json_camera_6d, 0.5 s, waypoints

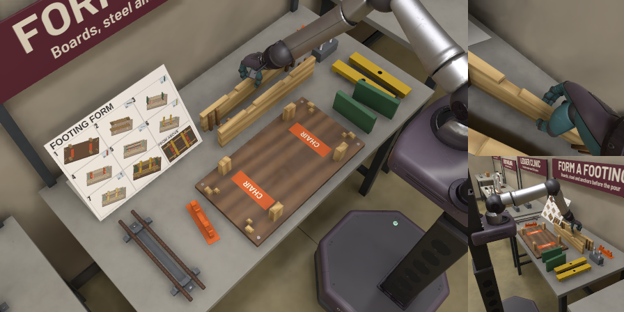R 60 -262 1637, 1 52 85, -69 -61 38, 33, tips 15 23 124, 23 70 125, 6 70 125, -10 40 66, -22 39 60. Base. Camera 2154, -1 -52 -85
{"arm": {"position": [0.060, -0.262, 1.637], "rotation": [-0.720, 0.595, -0.357, -0.694, -0.610, 0.382], "gripper": 0.033, "thumb": [0.015, 0.023, 0.124], "index": [0.023, 0.070, 0.125], "middle": [0.006, 0.070, 0.125], "ring": [-0.010, 0.040, 0.066], "little": [-0.022, 0.039, 0.060]}, "base": [0.000, 0.000, 0.000]}

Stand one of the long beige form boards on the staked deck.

{"arm": {"position": [0.059, -0.260, 1.638], "rotation": [-0.720, 0.597, -0.354, -0.694, -0.609, 0.384], "gripper": 0.017, "thumb": [0.015, 0.029, 0.124], "index": [0.023, 0.065, 0.125], "middle": [0.006, 0.066, 0.125], "ring": [-0.010, 0.041, 0.066], "little": [-0.021, 0.039, 0.060]}, "base": [0.000, 0.001, 0.000]}
